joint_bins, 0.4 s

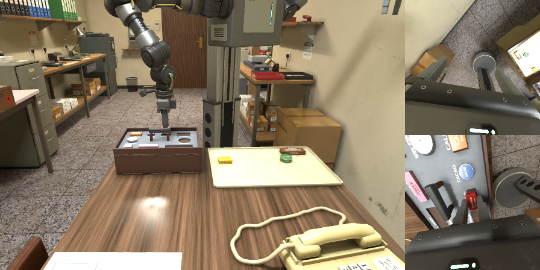R joints 68 98 -123 119 -38 -21 -135, 170 -553 128, 0 0 -100, -82 57 0, 21. L joints 142 31 -140 86 -77 44 130, 539 376 567, 0 0 -100, 0 -100 0, 110. Torso joints 912. Base. Camera 1045 -1031 489, -74 56 -37, 60 80 0

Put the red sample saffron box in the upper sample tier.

124 122 123 123 138 128 127 30 128 127 128 127 128 128 128 255 128 128 128 128
